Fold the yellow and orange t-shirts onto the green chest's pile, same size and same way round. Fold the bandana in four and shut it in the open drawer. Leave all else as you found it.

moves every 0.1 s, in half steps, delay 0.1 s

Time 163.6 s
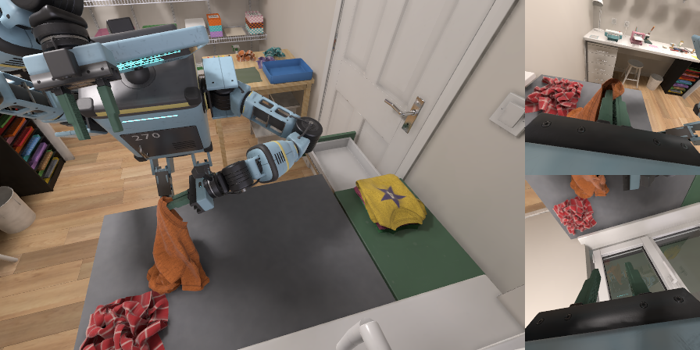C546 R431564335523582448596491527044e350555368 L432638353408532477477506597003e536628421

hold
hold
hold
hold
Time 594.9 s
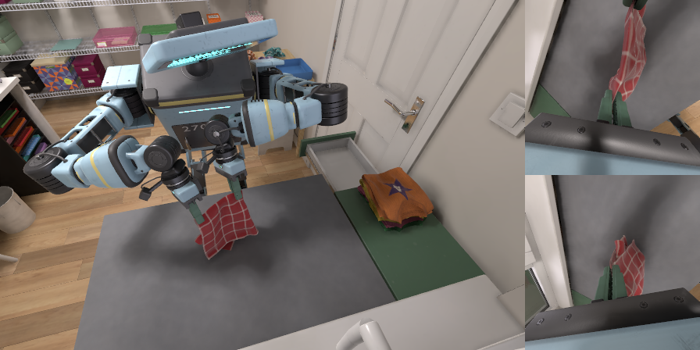C546 R455648346528592473442539571003e364613364 L481647367520592466441539571004e545586401

B500501501
B500502506
B500504514
B500507524
B500509533
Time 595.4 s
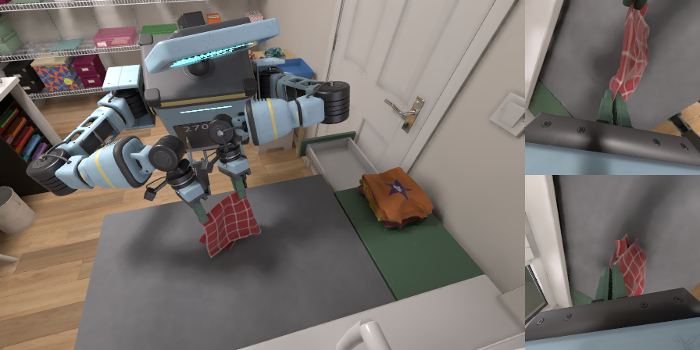C546 R461648347529592474439539569003e370613361 L486647369521592467439539569004e549586406

B499512542
B499514550
B499516557
B499517563
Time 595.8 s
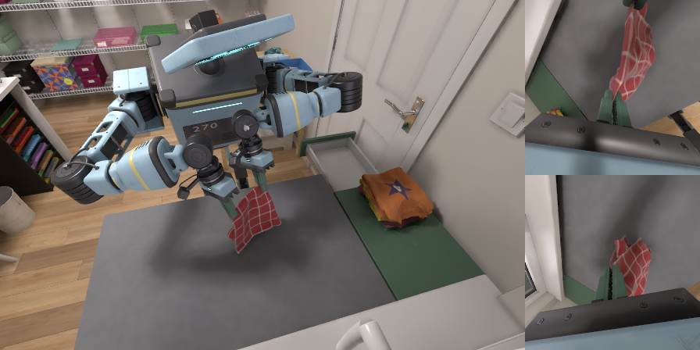C546 R485648353532592478430539559003e393613354 L507647379526592471429539559004e564586424

B498519569
B498520574
B498521578
B498522580
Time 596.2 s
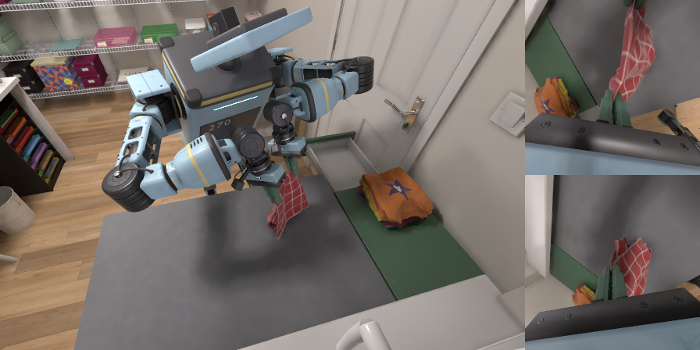C546 R514648366536592485420539545003e419613350 L531647395530592476420539545004e576586445

B498522581
B498523583
B498523583
B498522581
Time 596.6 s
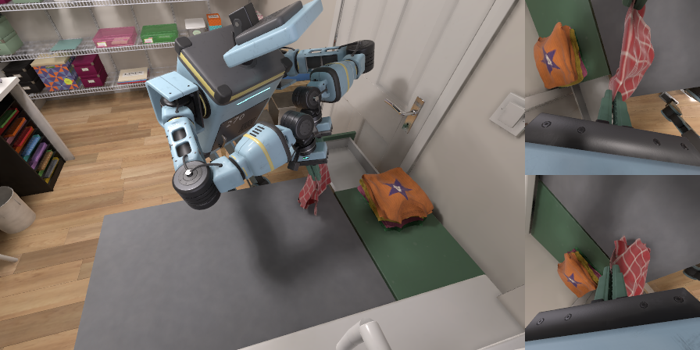C546 R552648395539592495410539521003e469613353 L560647427536592485410539521004e590586492

B498521577
B498520575
B499519569
B499518565
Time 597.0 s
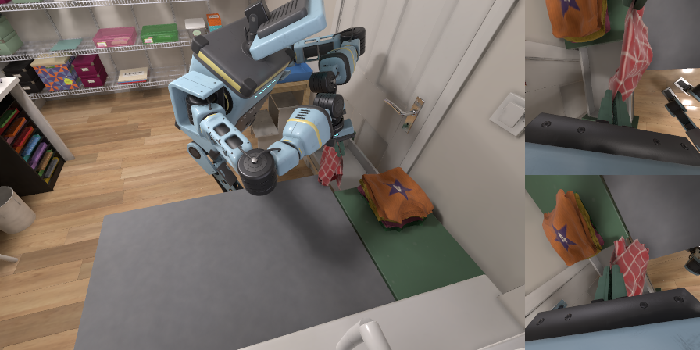C546 R573648421539592503408539503003e496613362 L574647454538592492408539503004e591586520

B499516558
B499514551
B499512543
B500509535
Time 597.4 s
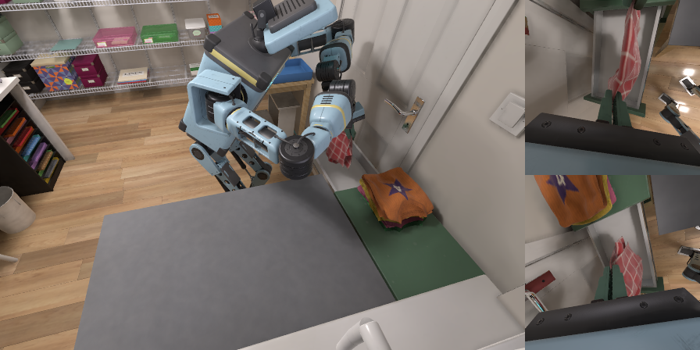C546 R588648448538592510409539486003e526613379 L583647481539592500409539486004e586586553

R500500500 B500507526
B500504517
B500502508
hold
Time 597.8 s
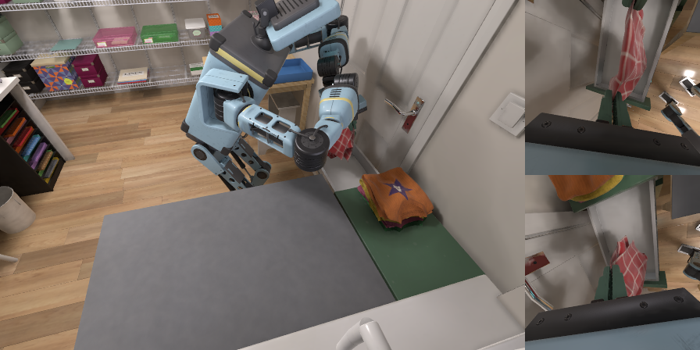C546 R591648457537592512410539481003e533613384 L584647489539592502410539481004e584586561

hold
hold
hold
hold
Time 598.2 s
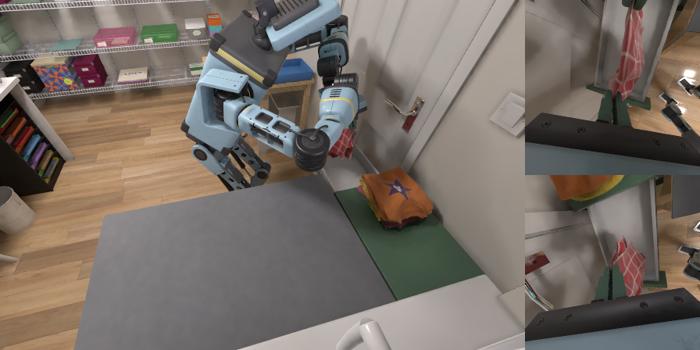C546 R591648457537592512410539481003e534613384 L584647489539592502410539481004e584586561

hold
hold
hold
hold
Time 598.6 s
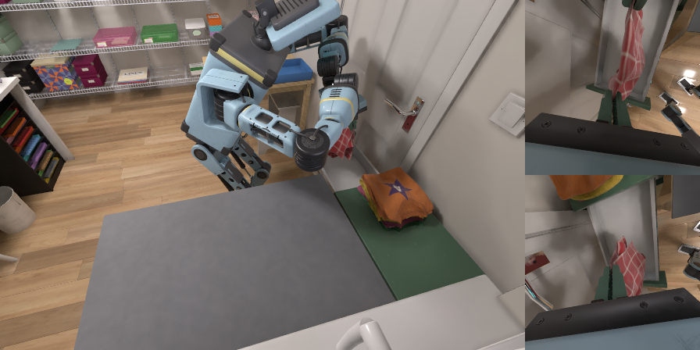C546 R591648457537592512410539481003e534613384 L584647489539592502410539481004e584586561

hold
hold
hold
hold
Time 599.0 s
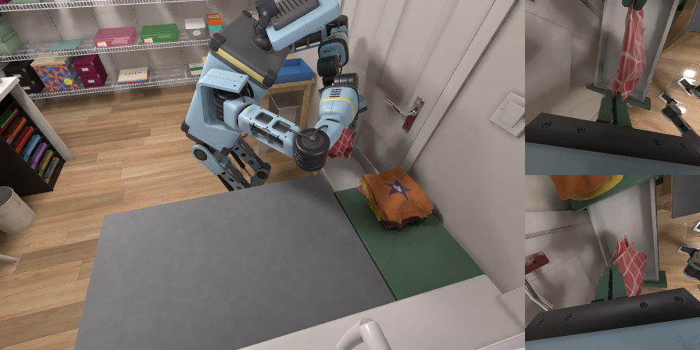C546 R591648457537592512410539481003e534613384 L584647489539592502410539481004e584586561

hold
hold
hold
hold
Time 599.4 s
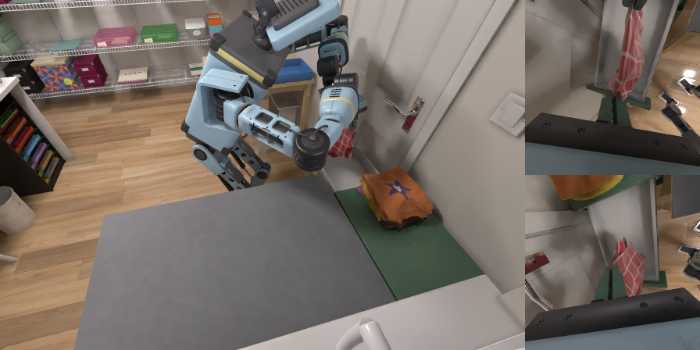C546 R591648457537592512410539481003e534613384 L584647489539592502410539481004e584586561

hold
hold
hold
R513520501500500497500 L513520501500498497500
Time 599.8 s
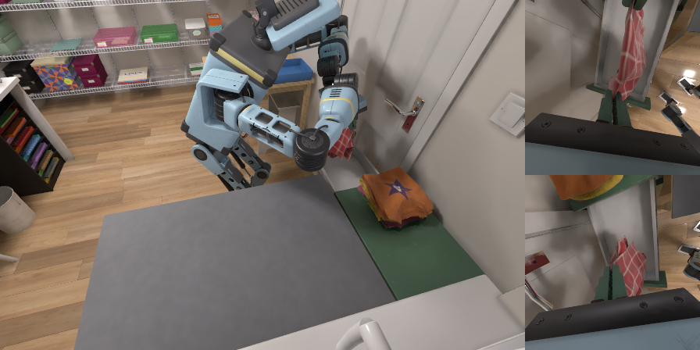C546 R591648457537592512410539481003e534613384 L584647489539592502410539481004e584586561

R527542504500498494500 L524540504500498494500
R534552505501498493500 L533548504501498493500
R537546505501498493500 L533544504500498492500
R540544505501498493500 L534544505500498492500
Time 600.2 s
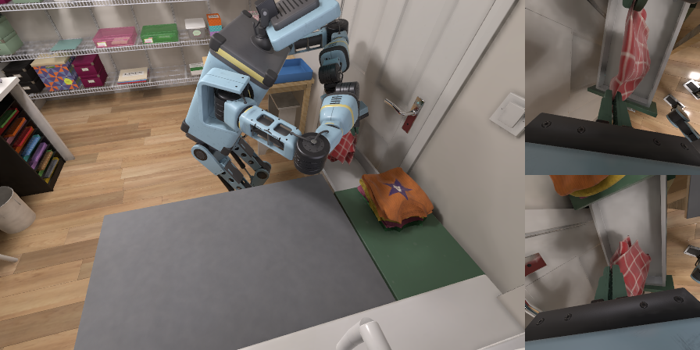C546 R597656458541590513412542480003e534617385 L590655490543590503412542480004e585590561

R538544507501498493500 L537542505500498492500
R540542508503498492500 L540542505501498493500
R542540508503498492500 L541540507501498493500e503516503
R545538508503498492500e509518517 L542538508500498492500
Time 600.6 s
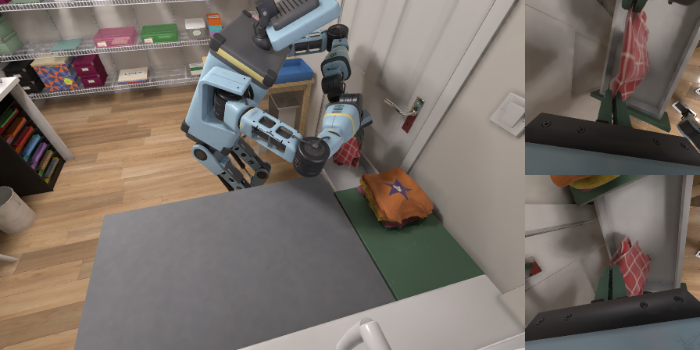C546 R607666459546588515415548480003e536625389 L599666491548587505415548480004e586597561

R547536510503498492500 L545536508500498492500
R548532508501498493500 L545534508501500493500
R547536510500500494500 L547534510501500493500
R548530511501500493500 L550530510501500493500
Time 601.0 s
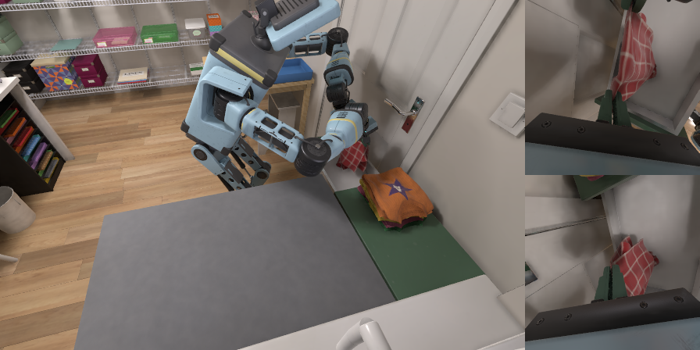C546 R615673461549585517417552479003e538628392 L607672493552585506417552480004e587600562

R550528512501500493500 L550530510
R551528511501500496500 L551526511501500496500
R548524511501500496500 L548522511500500494500
R530514507 L530514507
